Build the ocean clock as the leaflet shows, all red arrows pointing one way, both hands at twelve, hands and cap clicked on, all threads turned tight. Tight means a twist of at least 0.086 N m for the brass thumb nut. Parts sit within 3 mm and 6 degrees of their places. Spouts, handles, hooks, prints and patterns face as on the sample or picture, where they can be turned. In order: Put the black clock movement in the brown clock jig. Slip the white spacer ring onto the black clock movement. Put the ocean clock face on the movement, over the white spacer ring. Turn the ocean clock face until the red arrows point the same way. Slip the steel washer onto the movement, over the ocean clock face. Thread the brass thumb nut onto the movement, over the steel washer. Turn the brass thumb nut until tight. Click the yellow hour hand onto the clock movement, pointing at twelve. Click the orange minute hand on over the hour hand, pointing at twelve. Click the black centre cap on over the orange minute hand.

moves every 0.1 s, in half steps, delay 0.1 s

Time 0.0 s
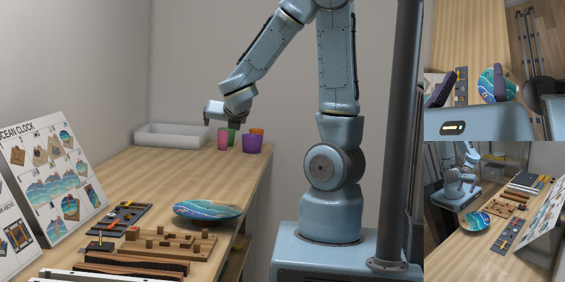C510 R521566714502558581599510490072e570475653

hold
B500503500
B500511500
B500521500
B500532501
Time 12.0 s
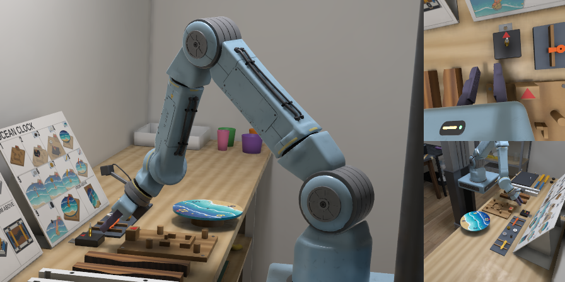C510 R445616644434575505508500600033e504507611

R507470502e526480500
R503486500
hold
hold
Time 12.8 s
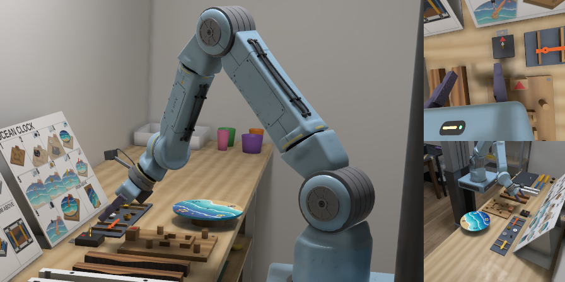C510 R446609647434575506509500600072e510502610

R466500566500512497500
R469502558499510496500
R480500539500506497500
R491500518
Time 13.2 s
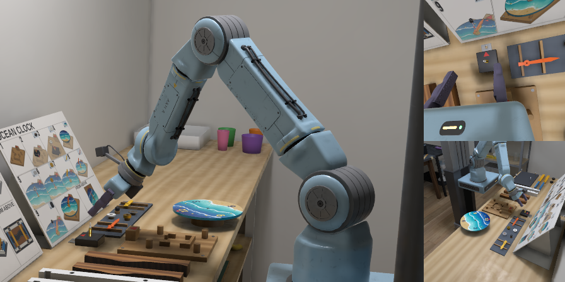C510 R440610659437577510516500599072e507507615

R497500505500502500500
hold
R500498500
hold
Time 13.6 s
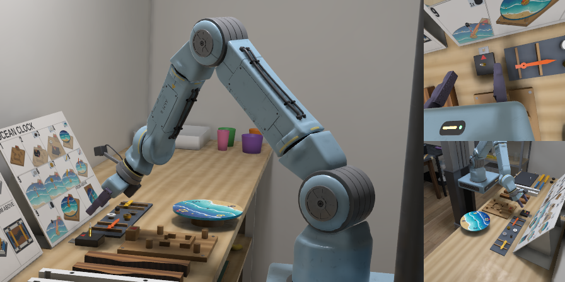C510 R439610660437577511517500599072e506508616

hold
R496516498500500500494
R490534498
R485554497
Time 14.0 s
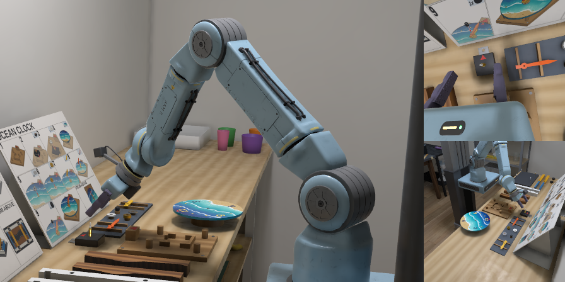C510 R438612660437577511517500599070e506508616

R483562498
R488556497
R493544498
R497532497
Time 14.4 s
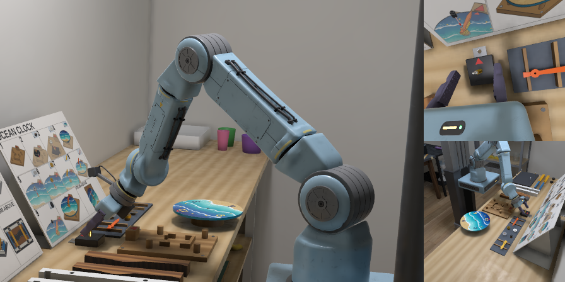C510 R435624659437577511517500599066e499517619

R499524498
R499514498
R500504500
hold
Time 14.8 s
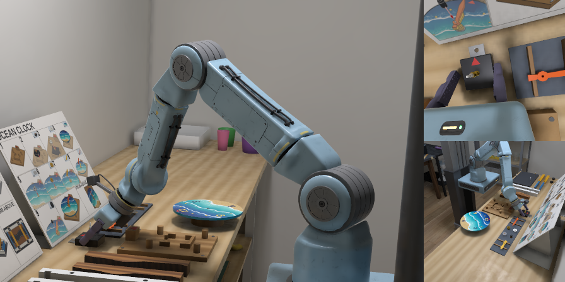C510 R435628659437577511517500599066e496521619

R501500502500500500460
R500500500500500500460
R500500500500500500460
R500500500500500500460
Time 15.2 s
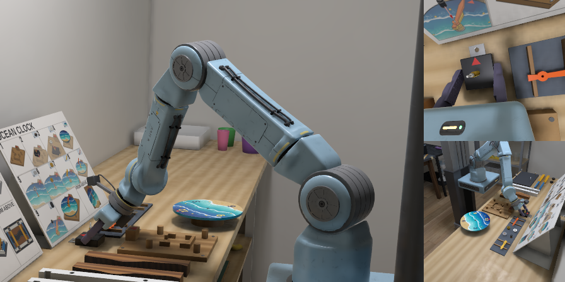C510 R435628659437577511517500599055e496521619

R500500500500500500490
R500500500500500500490
R500500500500500500490
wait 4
R500484500
R503468500
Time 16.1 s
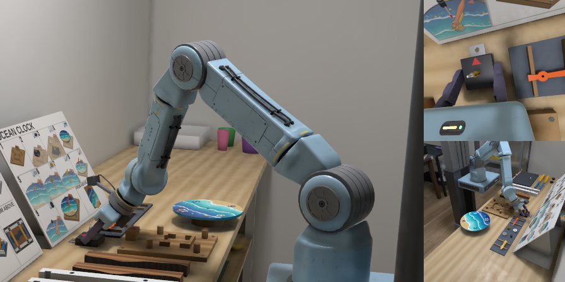C510 R435628659437577511517500599055e496521619

R517448499
R534440498e547448495
R567456497500498500500
R593484497
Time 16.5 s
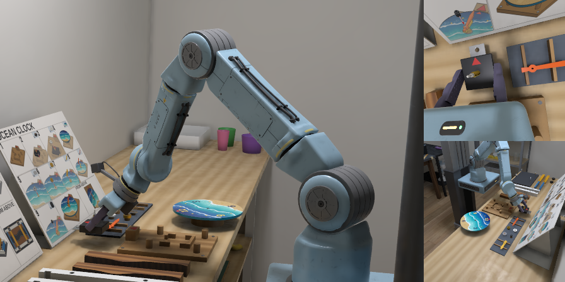C510 R439618659437577511517500599055e503513618

R604500496
R604502496
R607502499
R604502499
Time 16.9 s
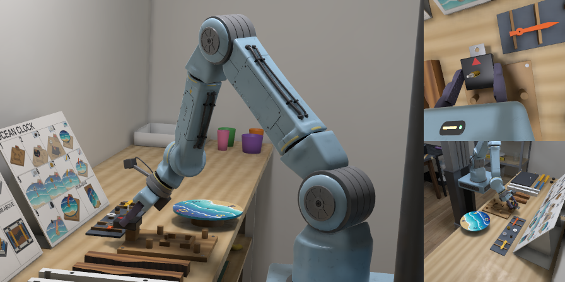C510 R460616658437577511516500599055e512505619

R598500498
R587500497
R564502497
R540502499
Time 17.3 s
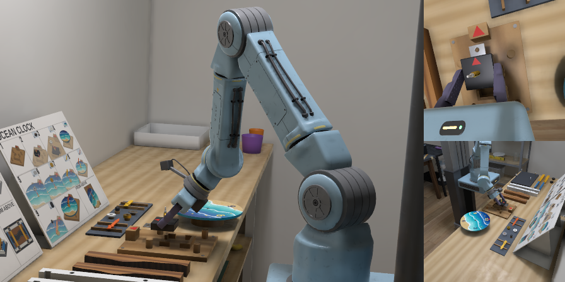C510 R482616658437577511516500599055e521502622

R521502501
hold
R500500500
hold
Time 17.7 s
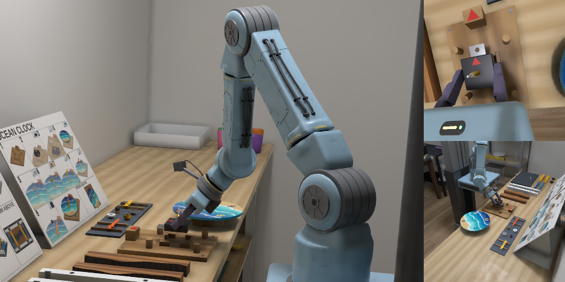C510 R487617658437577511516500599055e523501623

hold
R500504500
R500508500500498500500
R500512500
R500512500
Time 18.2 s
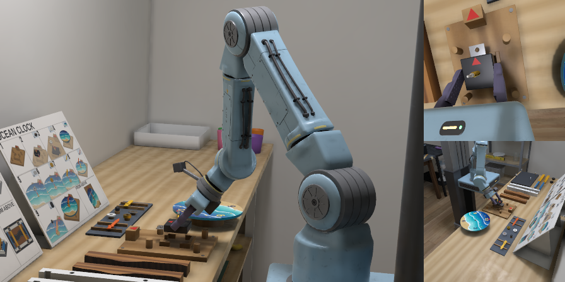C510 R487618658437577510516500599055e523502624

R500510500
R500510500
R500510500
R500510500
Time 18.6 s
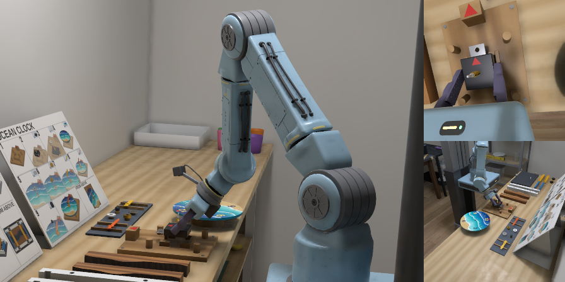C510 R487620658437577510515500599055e522504625

R501510502e503508513
R501510502
R500510500
R499512498
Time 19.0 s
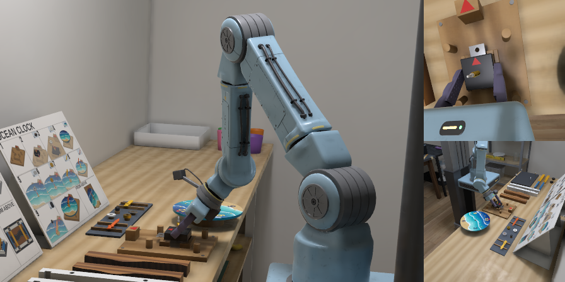C510 R488622658437577510515500599055e522505628

R500512500
R500510500
R500510500
R500510500
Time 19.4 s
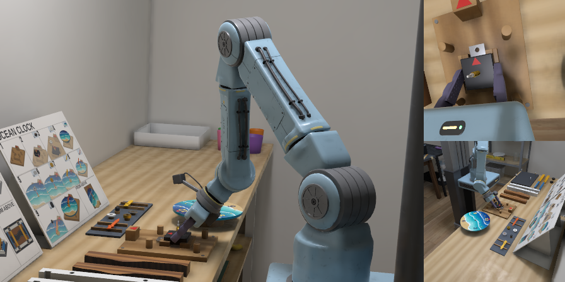C510 R487625658437577510515500599055e520507629

hold
R500500500
hold
hold
hold
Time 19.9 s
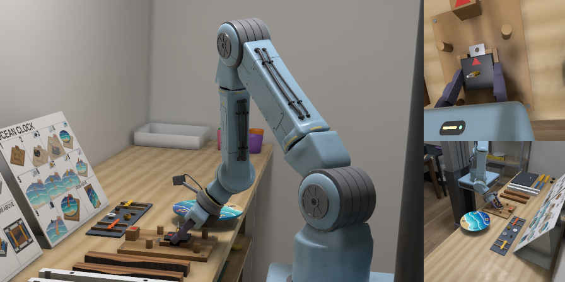C510 R487626658437577510515500599055e520508629

hold
hold
R500500500500500500510
R500500500500500500509
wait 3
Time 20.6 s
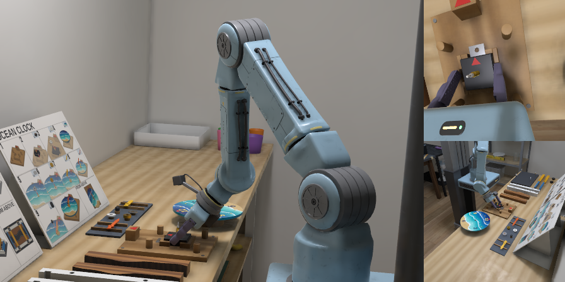C510 R487626658437577510515500599064e520508629

hold
R501484502
R500466503
R496440508
R487428518500500503471
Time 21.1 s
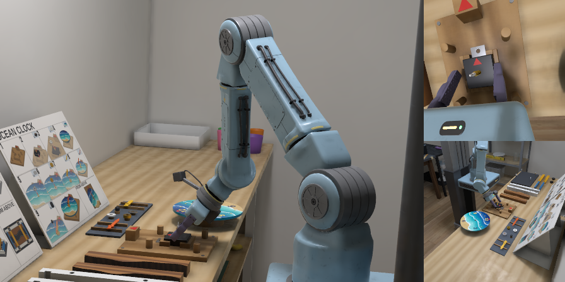C510 R487622658437577510515500599064e522505627

R463452543502502506500
R437488568502504509500
R423508580500504510500
R426510580503504510500
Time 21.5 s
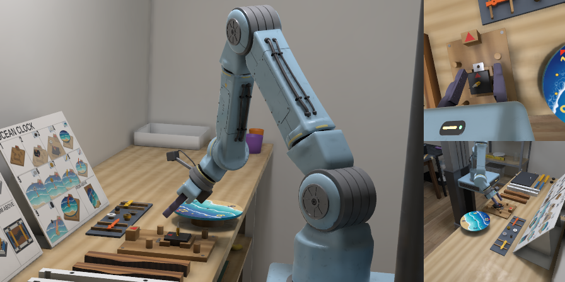C510 R479612667434574512517500599044e524502625

R425512583503506510500
R424514584503506510500
R427512582502506512500
R426512580502504512500
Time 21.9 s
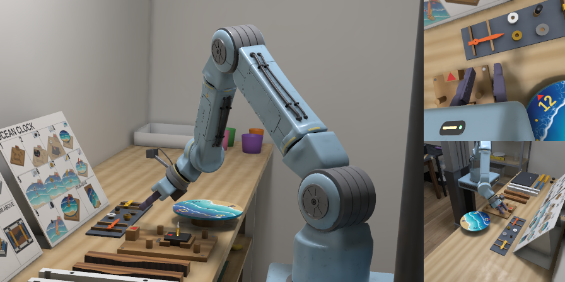C510 R463614685429569515520500598035e516513632

R429514578503504510500
R437512571503504510500
R453508553503504507500
R471506534
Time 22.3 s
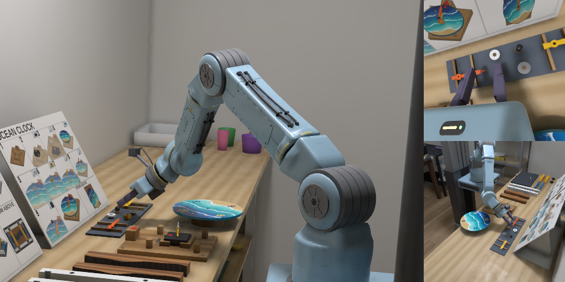C510 R448617701425563518523500597035e511527639

R485502517501502502500
hold
hold
hold
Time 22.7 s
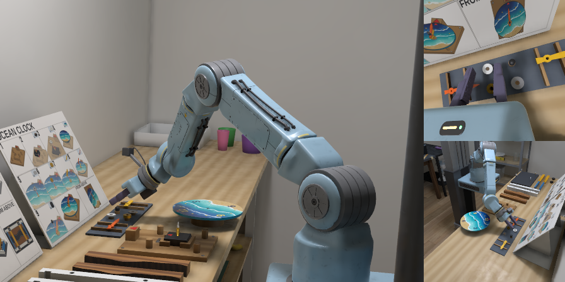C510 R444617705424562519524500597035e509531641

R496510498
R489520496
R485528494
R486530496
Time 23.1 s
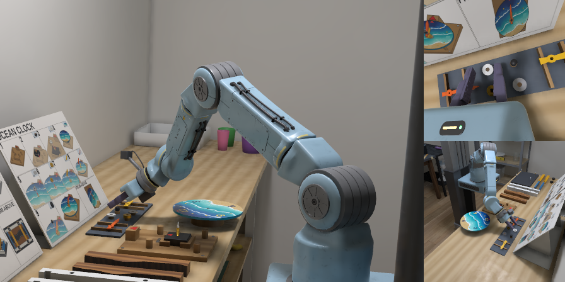C510 R442620705424562519524500597035e508533641

R491528495
R496522495
R500510497
R500504500
